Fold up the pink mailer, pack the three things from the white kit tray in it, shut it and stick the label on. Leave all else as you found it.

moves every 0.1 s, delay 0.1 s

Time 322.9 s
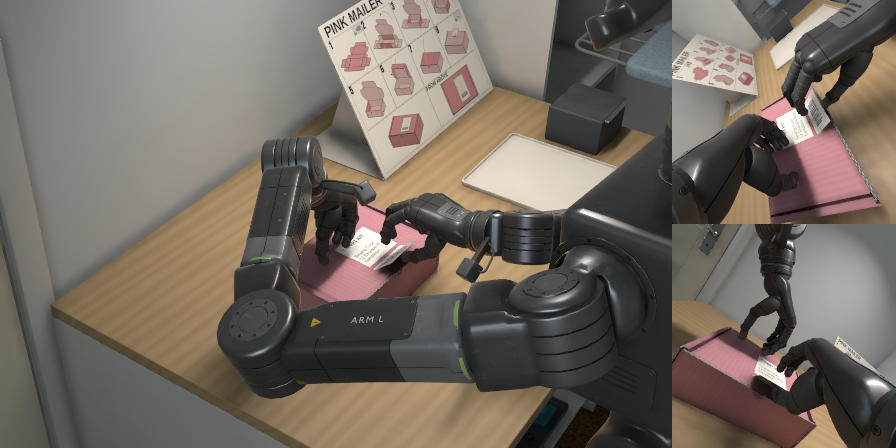C536 R529735558454582534435442549023t515530624i523567625m506568625r491540564l479539558e626735578 L504735555497600494455493411042t514482624i521425625m504425625r488424621l473422609e488697462

R503501498503500503500t500503500m500496500 L498513492
R503501498502500503500t500504500i500495500m500495500 L500511496
R503501498502500503500t500505500i500493500m500495500 L501508498
Ri500494500m500496500
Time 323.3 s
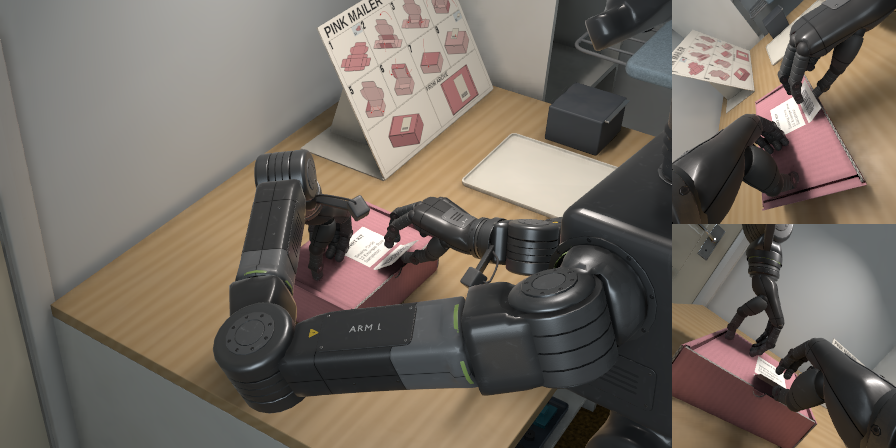C536 R530736558450578537437438547015t515533624i523563626m506563625r491540566l479539560e628736578 L502739552496600494455493411042t515482624i521426625m504425625r488424621l473422609e487698458

R501500499501500501500t500505500i500494500m500495500 Li500499501m500499501
Rt500505500i500493500m500495500 L500507497
Rt500505500i500493500m500495500 Li501498501m500498501
Rt500505500m500495500 Lm500498501
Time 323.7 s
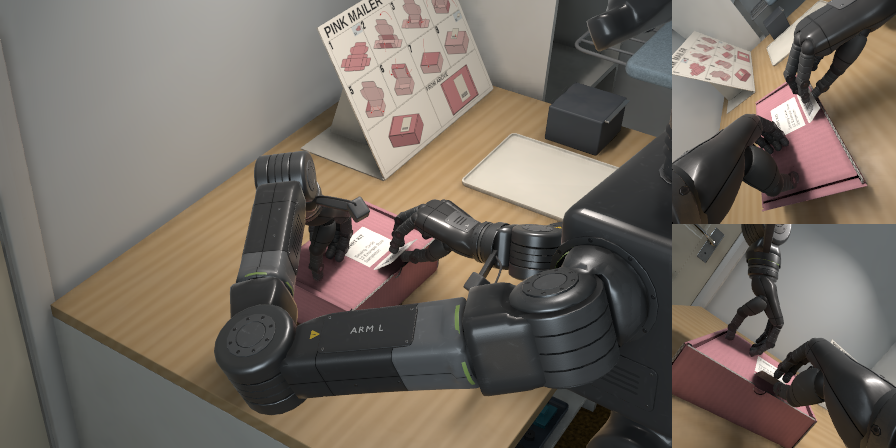C536 R531736557449577538439436546001t515539625i524554626m506556625r491540566l479539560e629736577 L502739552497600494455494411041t515482624i521426625m504426625r488424621l473422609e487699458

Rm500495500 Li501498501
Rt500506498i499494498m500499499
R499499501t501513495i498492497m500497497r499500498l500500498
R497496502t502520492i497490496m500495496r500500497l501500497 Li501498500
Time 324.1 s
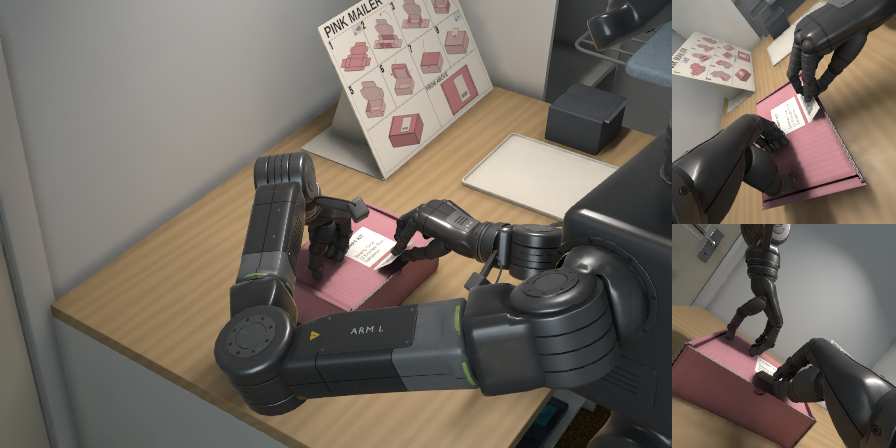C536 R531736557449577538439436546000t515539625i524551626m506553625r490540566l479539560e629736577 L502739552497600495455494411042t515482624i521425626m504425625r488424621l473422609e487699458

R496491503499500499500t502521491r500500497
R495488504t502520492r500500497l501501497
R495487504499500499500r500500497
R495488504499500499500r500500497l500500498 Li501498501
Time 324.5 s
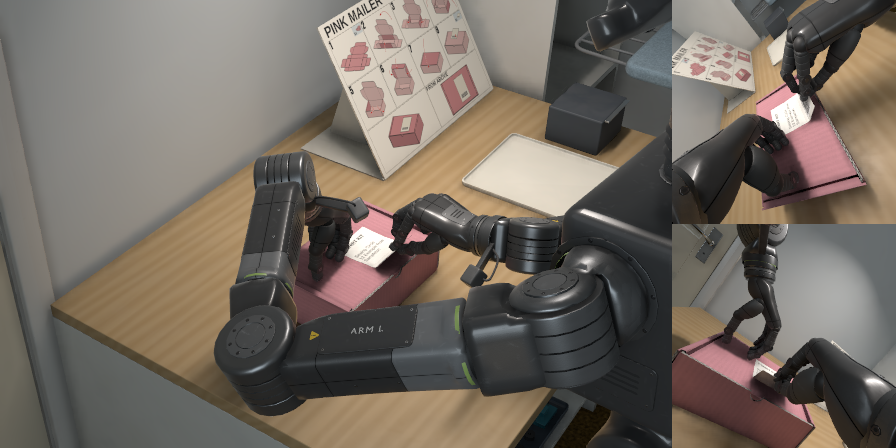C536 R529733558449578538438437547000t515541625i523550626m506552624r490540562l479540556e627735578 L502739552497600495455494411042t515482624i521425625m504425625r488424621l473422609e487699458

R494487505r500500497l500500498e489493506 Lm499498502
R493487506500500499500l500500498
R493486506r500501497l500501498
R493485506
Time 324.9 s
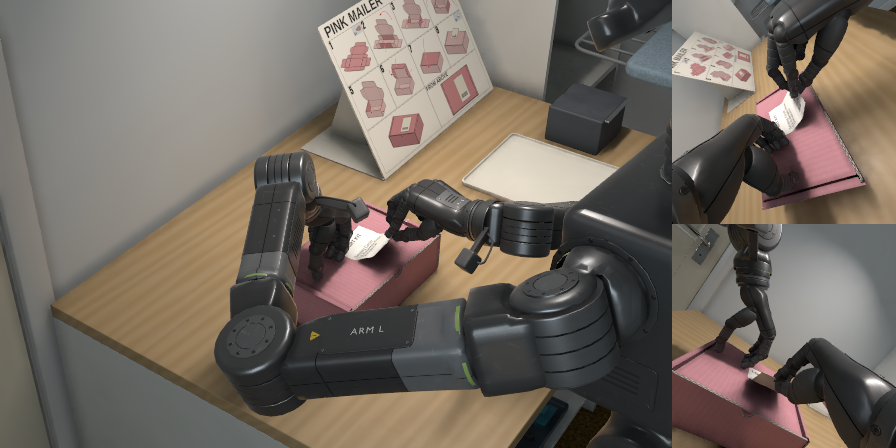C536 R527728560450579537437438547000t514541625i523549625m506553624r490540559l479540554e623733580 L502739552497600495455494411042t515482624i521425626m504425625r488424621l473422609e487699458

R493484505i499494497m499494497l500501498 Li500497500
R493483506501500501500t504519492r499501499
R493483506502500502500
R493483506502500503500
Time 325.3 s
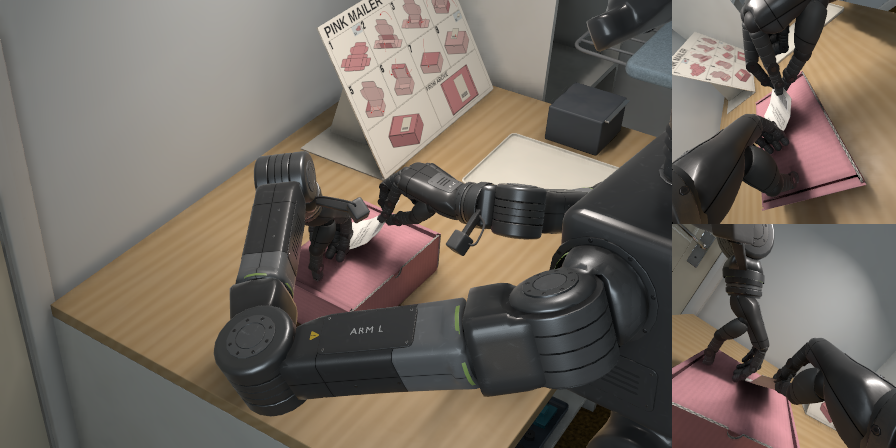C536 R524722562450578537437438547000t514541625i523549625m506554624r490541557l478541551e619731581 L502739552497600495454494411042t515482624i521425625m504425625r488424621l473422609e487699458

R492483506502500503500r500502499 Lm500497501
R492483506502500503500e491492505
R493484505e492491505
R496490504501500501500e495494503
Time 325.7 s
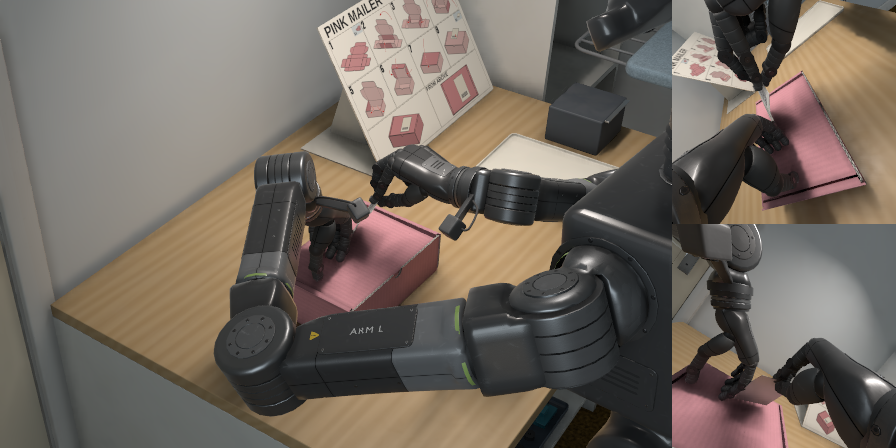C536 R521716565447575539440434545000t514541624i523549625m506553624r490543556l478541551e615729582 L502739552497600495454494411042t515482624i521425625m504425625r488424621l473422609e487699458

R498495502 Lm501497502
hold
hold
hold
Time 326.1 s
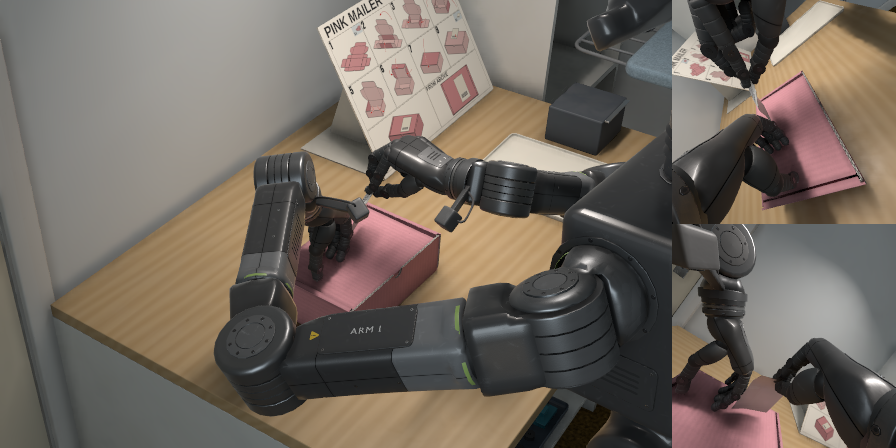C536 R520713565447575540440433545000t514541624i523549625m506553624r490543556l478541551e614727583 L502739552497600495454494411042t515482624i521425625m504425625r488424621l473422609e487699458

L496497496
R500499500500501501500 L491488493498499500500i499498501
R496497501497505502500 L484480489500499499500i499500500m500499501
R492494502495510504500 L482477486502499499500i500502500m500502499
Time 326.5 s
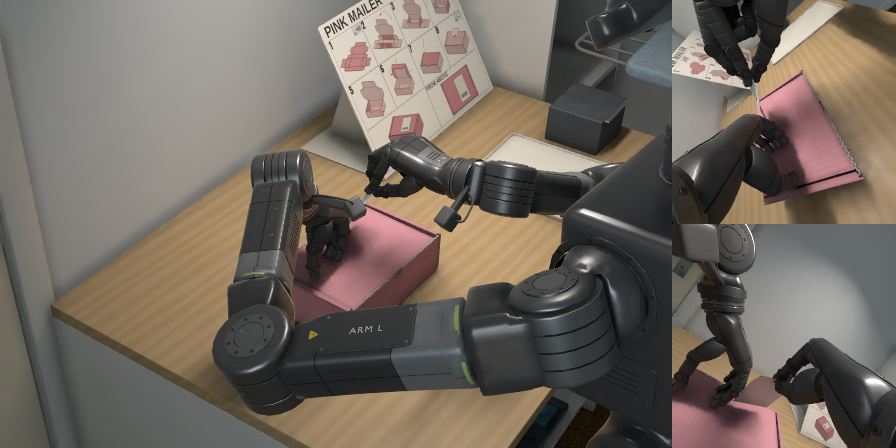C536 R520713566447574540441433545000t514541624i523549625m506553624r490543556l478541551e614727583 L500737550497600493455492411045t515482624i521422626m505422627r488424621l473422609e487698457

R490494503494512504500 L488484488m499503499
R489497505495512504500t505520492i499495498 L495493494
R489500508496511503500 Lm500501499
R490502509496509503500
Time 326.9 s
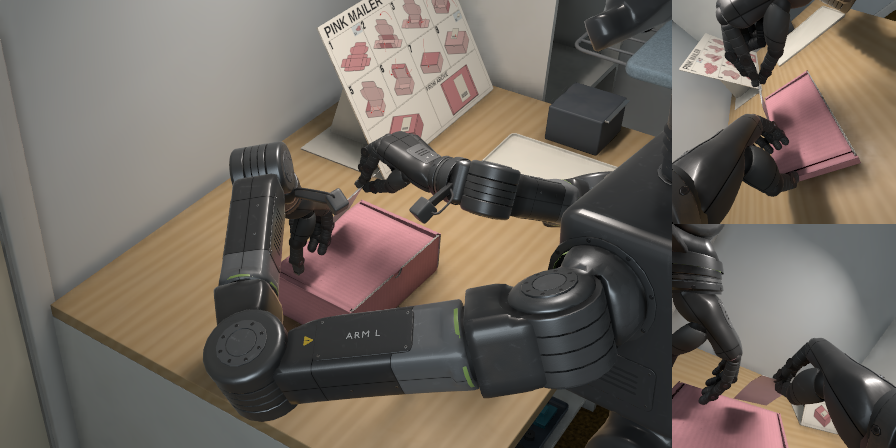C536 R516712567449575542451434558000t514541624i523549625m506553624r490543556l478541551e607729577 L495731546498600495455495411043t515482624i521424626m504424626r488424621l473422609e485695453

R494501506
R498500502499502501500
hold
hold
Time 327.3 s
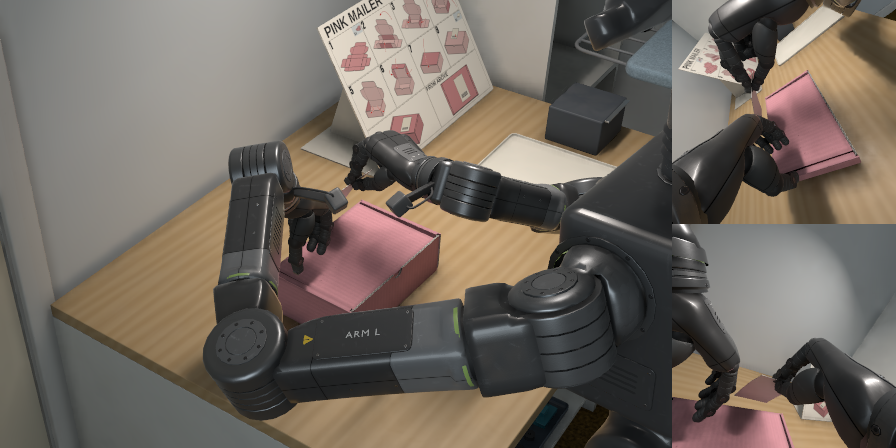C536 R513712570451575544458436564000t514541624i524549625m506553624r490543556l478541551e603730574 L495731547498600495456494411043t515482624i521424626m504425625r488424621l473422609e485695453

hold
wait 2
R503499499
hold
hold
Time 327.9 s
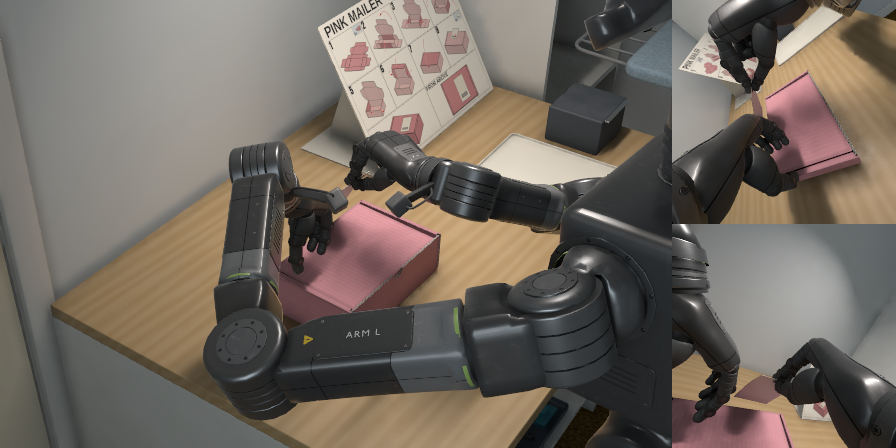C536 R513712570451575544458435564000t514541624i524549625m506553624r490543556l478541551e603730574 L495731547498600495456494411043t515482624i521424626m504425625r488424621l473422609e485695453

hold
R501499500e500496505
Re498488513
Re497480520
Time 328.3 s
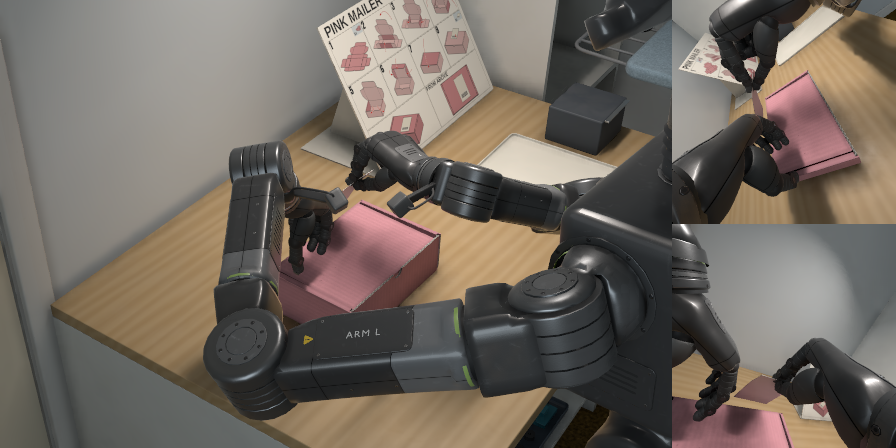C536 R513712569451575544458435564000t514541624i524549625m506553624r490543556l478541551e603729575 L495731547498600495456494411043t515482624i521424626m504425625r488424621l473422609e485695453

Rt506520492e496476523
Re496474522
Re497480516
hold
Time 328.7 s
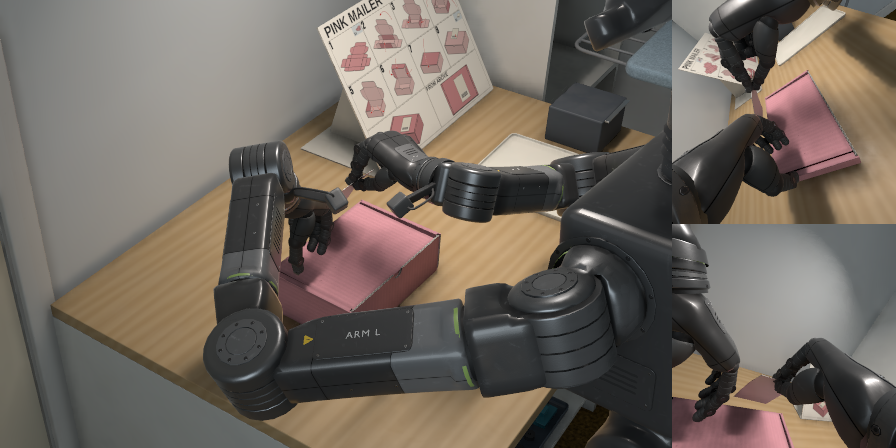C536 R513712569451575544458435564000t515541624i524549625m506553624r490543556l478541551e601719584 L495731547498600495456494411043t515482624i521424626m504425625r488424621l473422609e485695453

hold
R502500499
R508504495
R513510492
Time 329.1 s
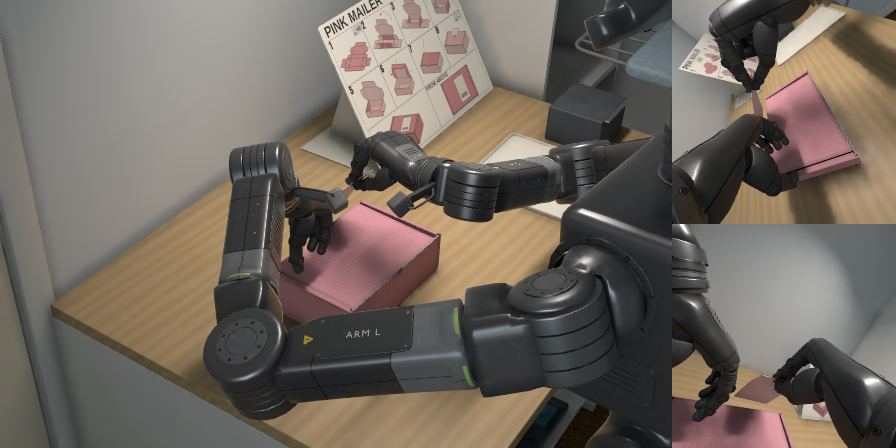C536 R513712569451575544458435564000t515541624i524549625m506553624r490543556l478541551e601718585 L495731547498600495456494411043t515482624i521424626m504425625r488424621l473422609e485695453

R512513493
R508514496
R506515496
R508516494e508506499 L501499501
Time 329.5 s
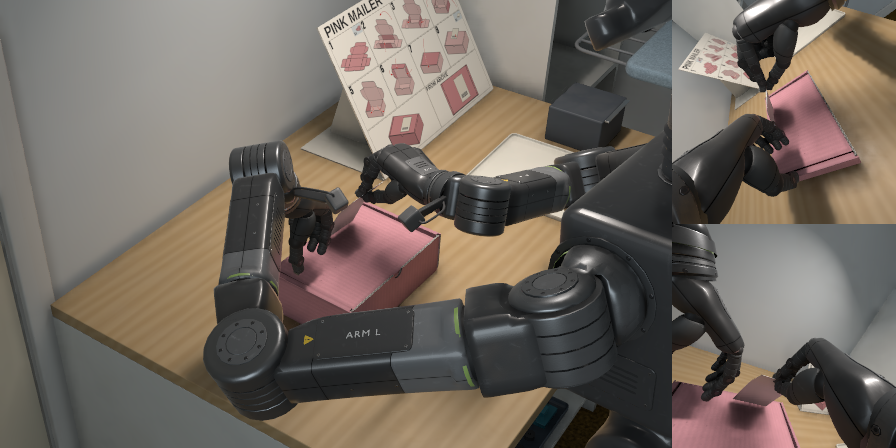C536 R517717567451575544458435564000t515541624i524549625m506553624r490543556l478541551e604721584 L495731547498600495456494411043t515482624i521424626m504425625r488424621l473422609e485695453

R510516493500500501500t506520492i499496499m500495498 L504498504
R512516492501500501500t505516494i499498499m500496499 L508498509499500501500
R512516491501500502500t505516494 L512497516498500501500
R512517492502500503500t505516494i498496499 L516498522497500501500
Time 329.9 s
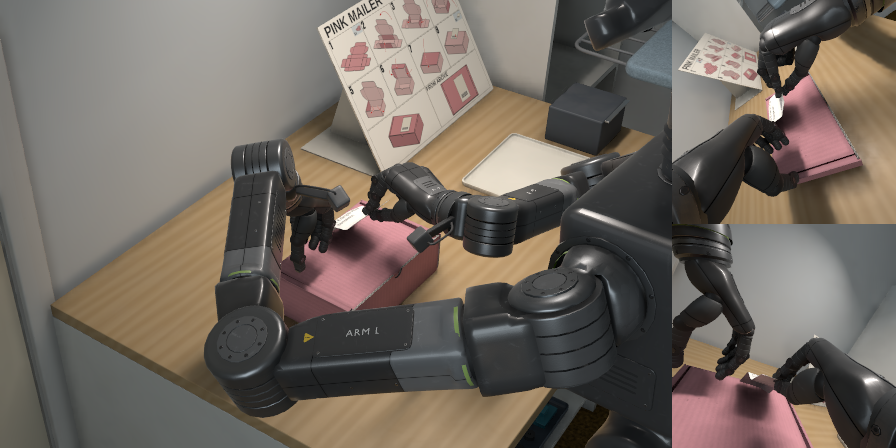C536 R520724565450575544459435564000t515541624i524549625m506554625r490543556l478541551e608724583 L496731548497600495456494411043t515482624i521424626m504425625r488424621l473422609e486695455

R511518493502500503500t505517494m499495498 L520500526
R510519494502500503500e510507498 L523504529
R508518493502500503500i498493498 L523508529
R507516494502500503500i498492497m500495497 L522512527
